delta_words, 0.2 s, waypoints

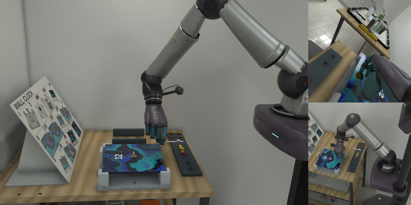R 34 418 910, 0 100 0, 19 0 -98, 11, tips 18 29 106, 18 64 108, 7 45 65, -10 42 58, -22 41 53. Base. Camera 1352, 1 28 96, 100 -4 0

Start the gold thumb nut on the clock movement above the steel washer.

R left 30 near 14 ccw 29 close 11t500502499i501495498m500500500r500500500l500500500 B500500500
